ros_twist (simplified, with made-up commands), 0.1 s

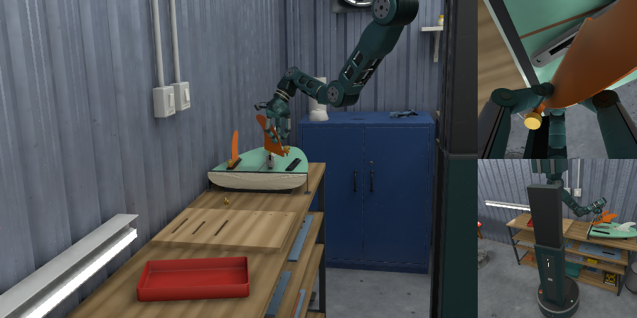R 476 -314 195, 4 -6 -100, -78 -63 1, 1, tips 0 -13 152, 8 4 150, -5 3 151. Base. Camera 202 1680 587, 21 -95 -22, -98 -20 -4

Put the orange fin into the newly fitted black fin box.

twist: {linear: {x: -0.103, y: -0.091, z: 0.002}, angular: {x: -0.07, y: -0.23, z: -1.59}}
gripper: {position: 0.000}
thumb: {thumb_x: 0.000, thumb_y: 0.000, thumb_z: 0.000}
index: {index_x: 0.000, index_y: 0.000, index_z: 0.000}
middle: {middle_x: 0.000, middle_y: 0.000, middle_z: 0.000}
cmd_vel: {linear: {x: 0.000, y: 0.000}, angular: {z: 0.00}}
